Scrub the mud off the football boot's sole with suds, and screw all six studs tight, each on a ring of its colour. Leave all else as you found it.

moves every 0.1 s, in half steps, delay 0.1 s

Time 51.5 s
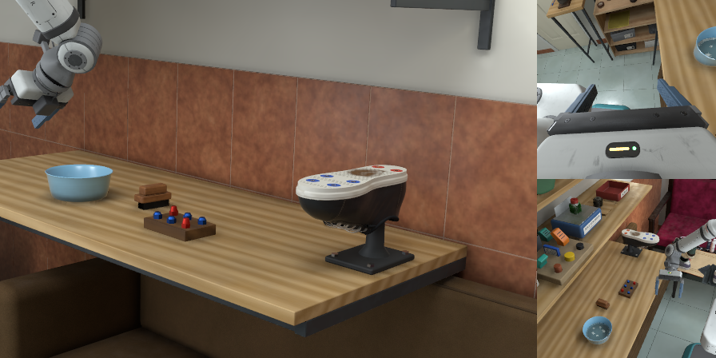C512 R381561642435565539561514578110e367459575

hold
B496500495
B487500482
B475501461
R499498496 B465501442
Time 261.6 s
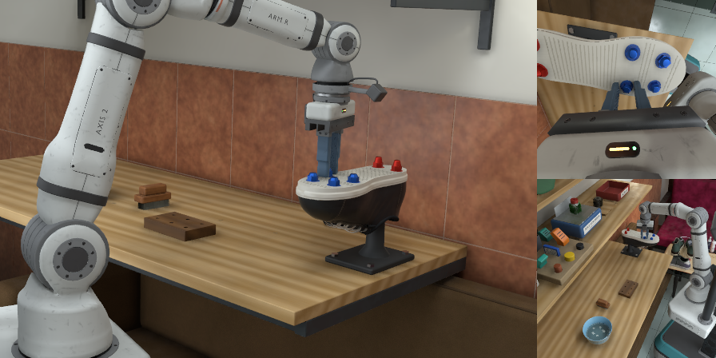C512 R531574614500600500463500407018e449498572

R500500500500530500500
R500500500500584500500
R500500500500610500500
R500500500500614500500
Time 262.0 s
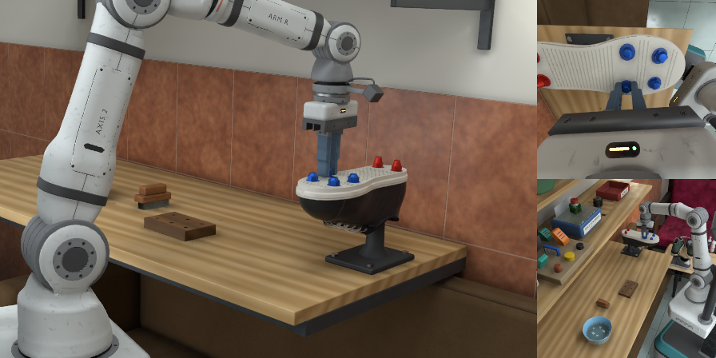C512 R531574614500600500426500433016e449498572

R500500500500614500500
R500500500500614500500
R500500500500614500500
R500500500500614500500
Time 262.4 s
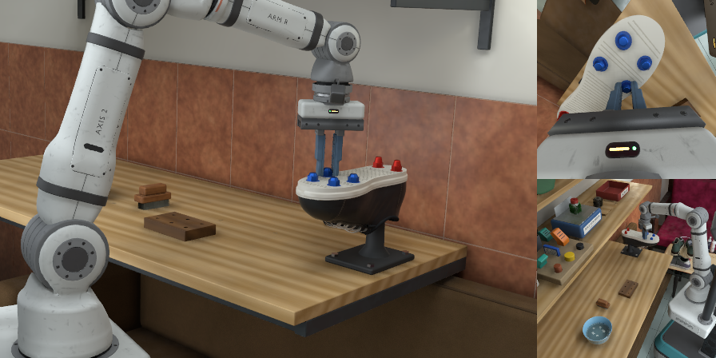C512 R530574614500600500400500509016e449498572

R500500500500614500500
R500500500500614500500
R500500500500614500500
R500500500500614500500
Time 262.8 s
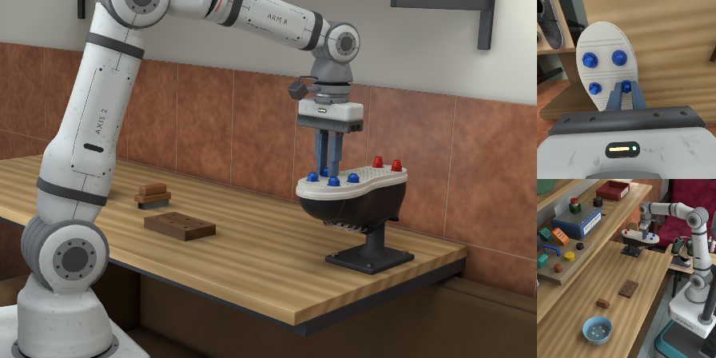C512 R530574614500600500440500580016e449498571

R500500500500614500500
R502500499501614502500
R502500499501614502500
R502500499500614500500
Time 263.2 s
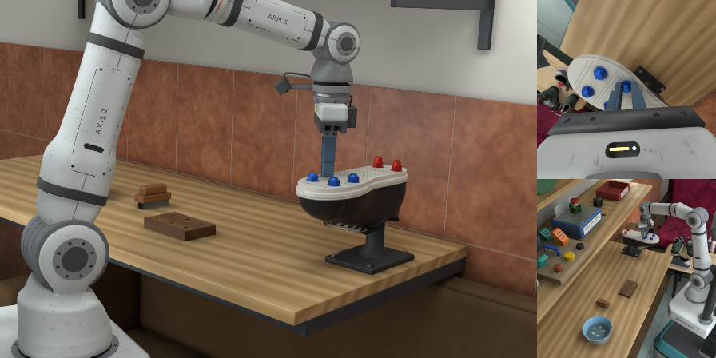C512 R530574614500600500518500598016e449498572

R502500499500614500500
R502500499500614500500
R502500499498614501500
R502500499498614501500
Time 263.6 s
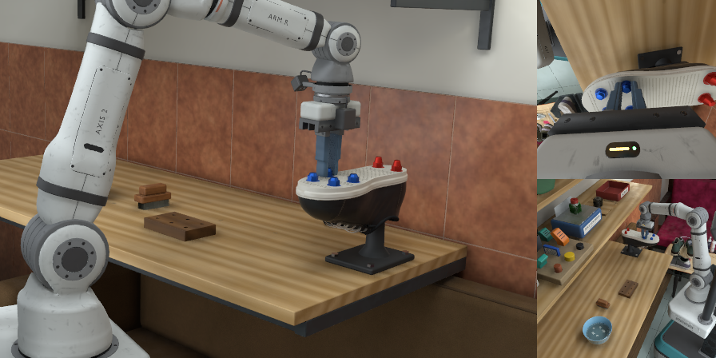C512 R530574614500600500585500553016e450498572

R502500499498614501500
R502500499499614498500
R500500500497614499500
R500500500498612501500
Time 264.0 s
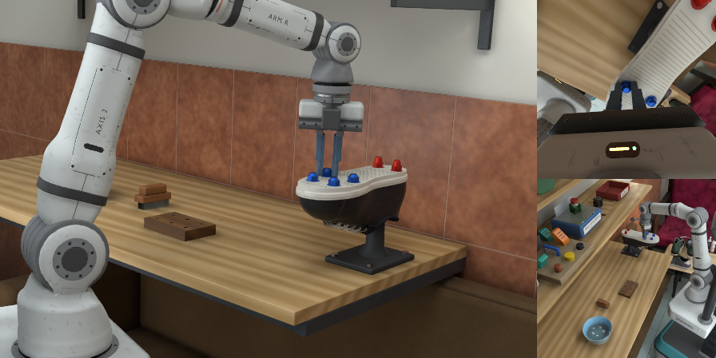C512 R530574614500600500596500473016e450498572

R500500500500596500500
R500500500500574500500
R500500500500542500500
R500500500500516500500
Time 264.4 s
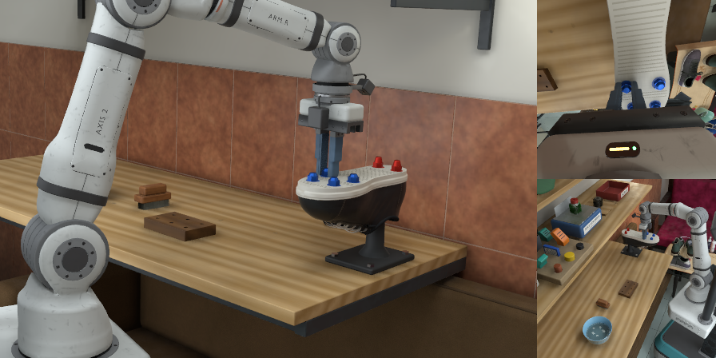C512 R531574614500600500568500427016e449498572

hold
hold
R500500500500484500510
R500500500500462500500
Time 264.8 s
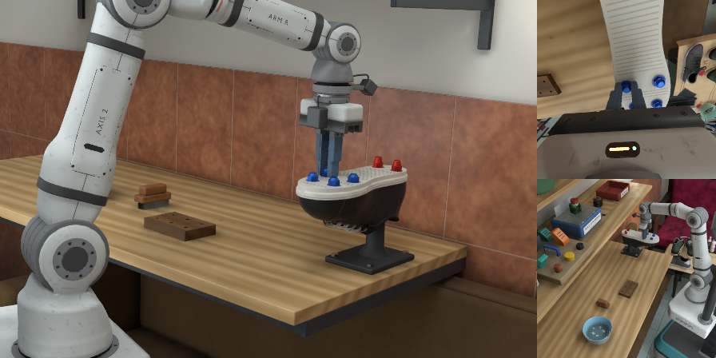C512 R531574614500600500570500429016e450498572

R500500500500430500500
R500500500500402500500
R500498500500388500500
R500498500500386500500
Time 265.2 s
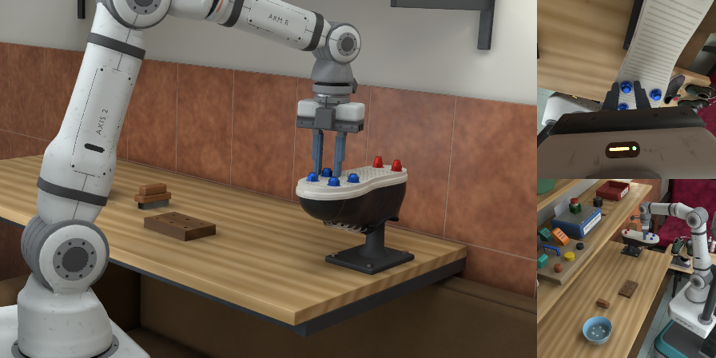C512 R531574614500600500599500485026e450498572

R499500498500386500500
R499500498502386499500
R500500500503386501500
R500500500500384500500
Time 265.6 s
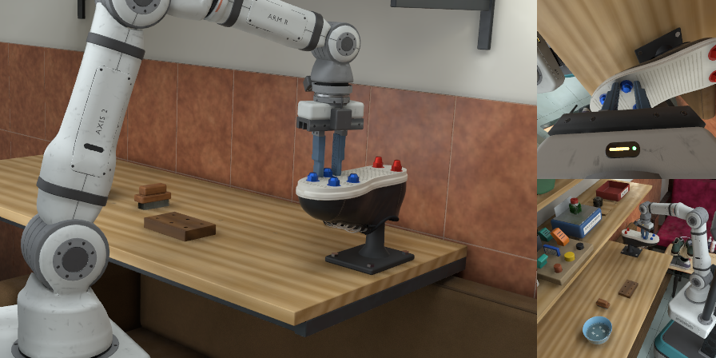C512 R530574614500600500578500563026e449498572

R500500500500384500500
R500498500500386500500
R500498500500386500500
R500500500500386500500
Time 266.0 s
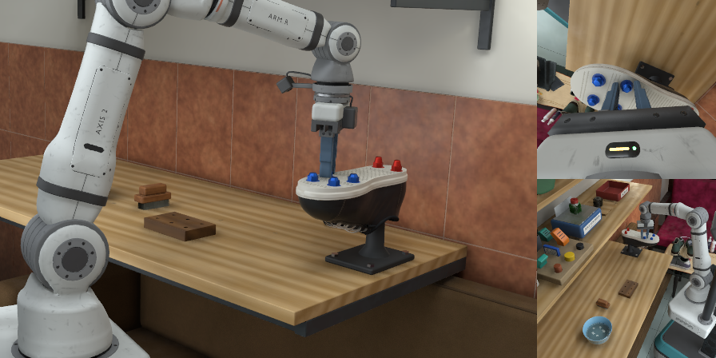C512 R531574614500600500505500600026e450498572

R500500500500386500500
R500500500500386500500
R500500500500384500500
R500500500500384500500
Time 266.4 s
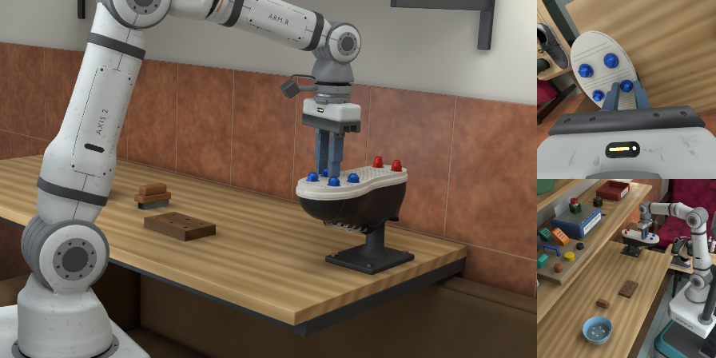C512 R531574614500600500429500571026e450498572

R500500500500386500500
R500500500500386500500
R500500500500386500500
R500500500502386499500
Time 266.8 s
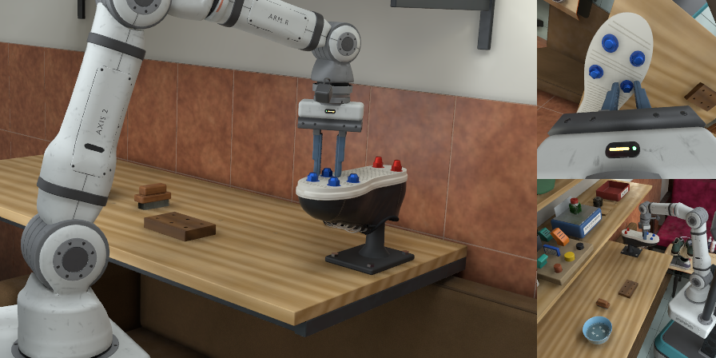C512 R531574614500600500400500495026e450498572

R500500500502386499500
R499498498500386500500
R500498500500386500500
R500500500500390500474
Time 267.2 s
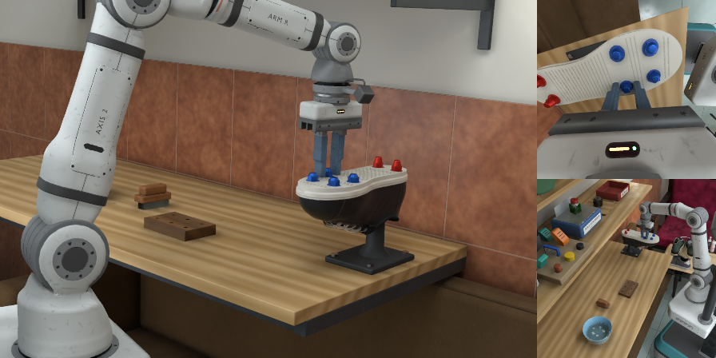C512 R531574614500600500436500423026e450498572

R500500500500422500500
R500500500500466500500
R500500500500528500500
R500500500500580500500
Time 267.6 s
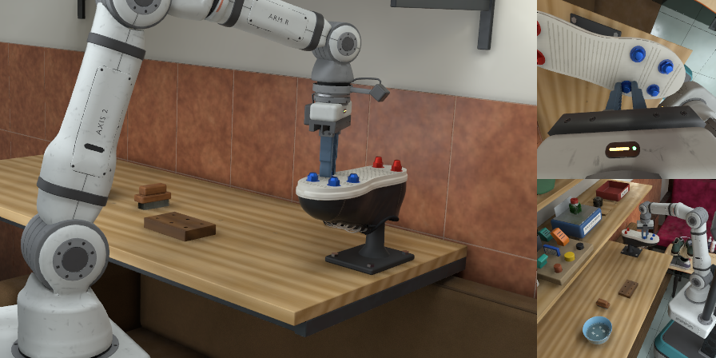C512 R531574614500600500458500409016e450498572

R500500500500604500500
R500500500500608500500
R500500500500608500500
R500500500500608500500
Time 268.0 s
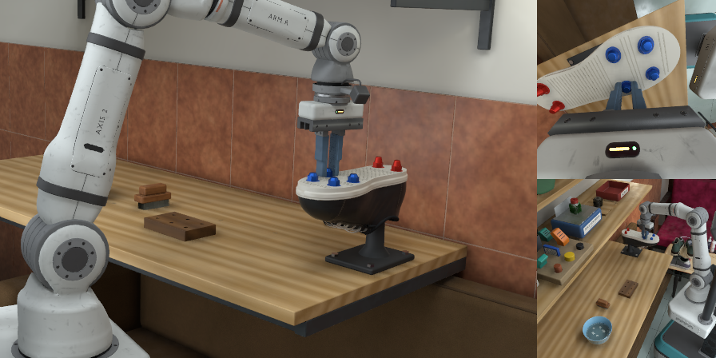C512 R531574614500600500407500464016e449498572

R500500500498608501500
R500500500498610501500
R501500502500610500500
R501500502500608500500
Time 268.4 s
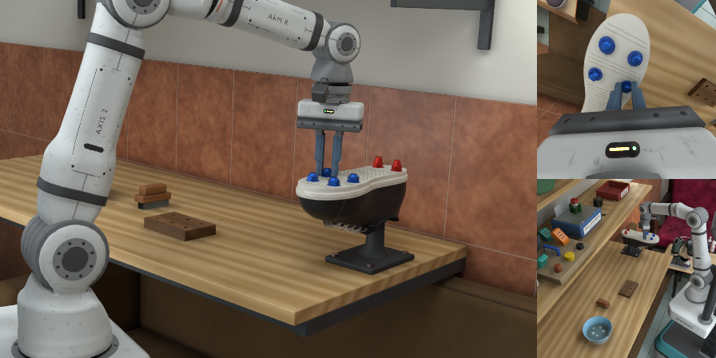C512 R530574614500600500409500541016e449498572

R501500502500608500500
R501500502500608500500
R502500499500608500500
R502500499500610500500
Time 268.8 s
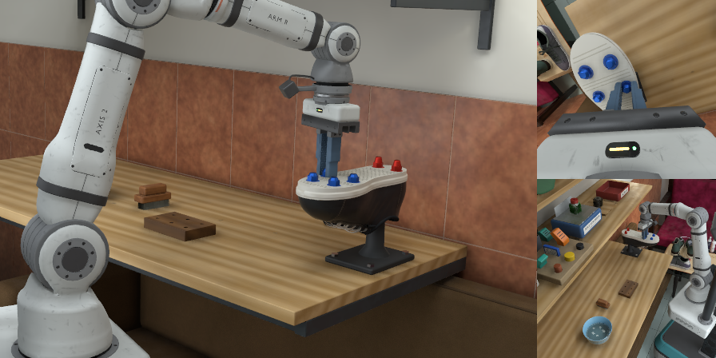C512 R530574614500600500465500594016e449498572

R502500499500610500500
R502500499500608500500
R502500499500608500500
R502500499500606500500
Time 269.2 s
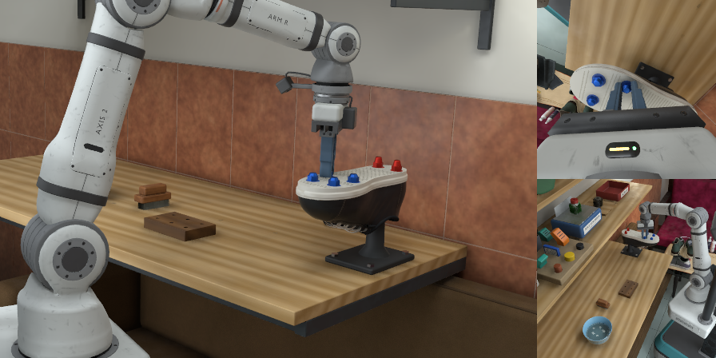C512 R530574614500600500542500591016e450498572

R502500499500592500500
R502500499500574500500
R502500499500564500500
R502500499500556500500
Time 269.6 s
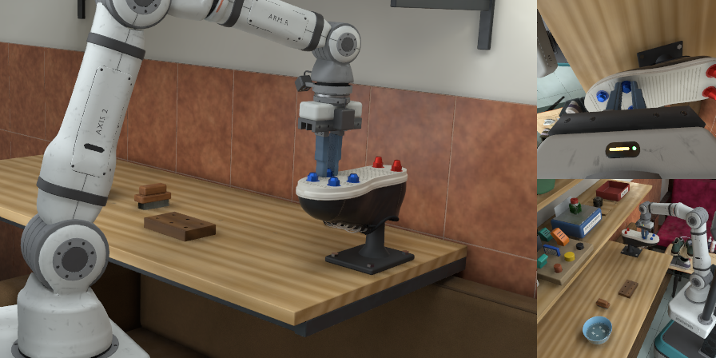C512 R530574614500600500585500553016e450498572

R502500499500536500500
R500500500
hold
hold
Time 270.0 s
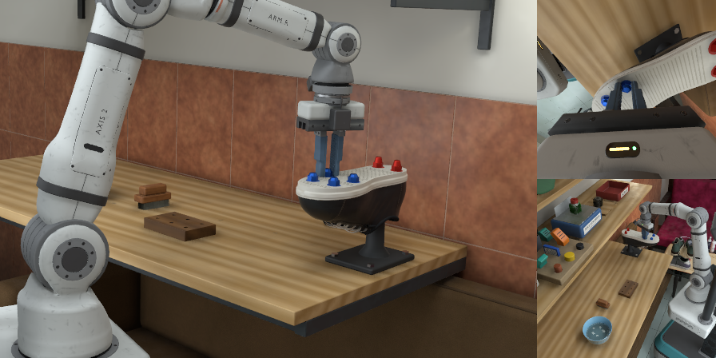C512 R530574614500600501592500539017e449498572

R500500500500500500512
R500496500
R497478499
R492460494501500497528
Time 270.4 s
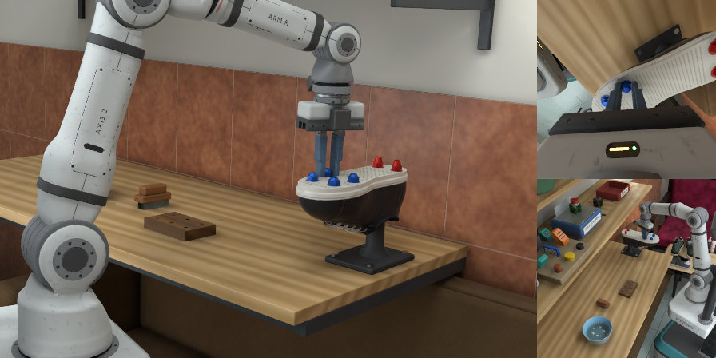C512 R530573614500600501592500540026e449498571

R466466482505500490500
R441482467511500482500
R425492458513500477500
R425496459513500475500
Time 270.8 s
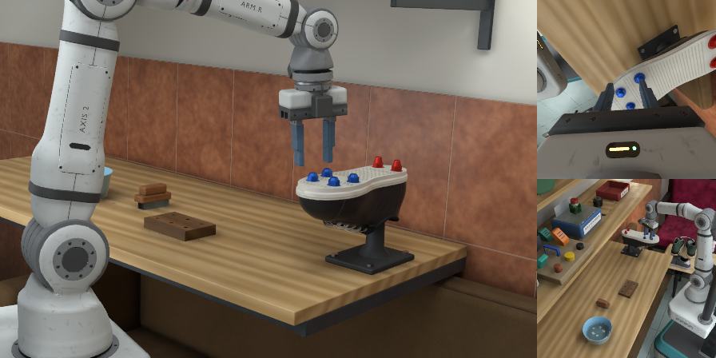C512 R520568608512599507591487539045e432495562

R441498467510500480500
R456498477508500487500
R479500488504500494500
hold
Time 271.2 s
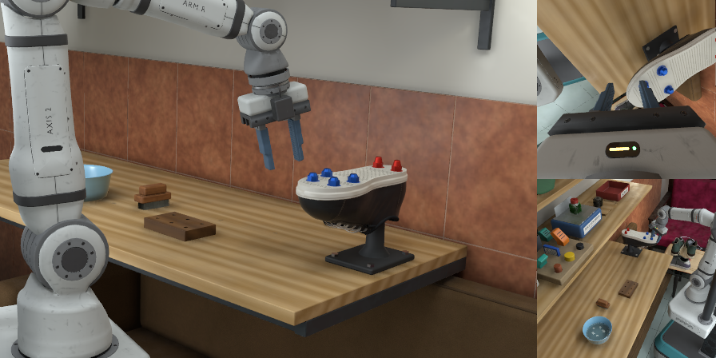C512 R510567603523597513589474538045e415496554

hold
hold
hold
hold
